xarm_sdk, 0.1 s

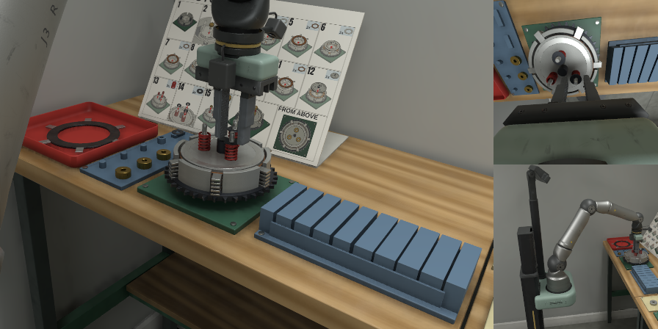R 580 152 105, 0 0 -100, 0 -100 0, 30. Camera 23 -224 372, 77 48 -43, 55 -83 7
arm.set_servo_cartesian([580.5, 151.6, 105.2, 180.0, -0.1, 0.0])
arm.set_gripper_position(233)

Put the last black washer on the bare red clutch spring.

arm.set_servo_cartesian([587.7, 164.3, 128.2, 179.9, -1.1, 0.0])
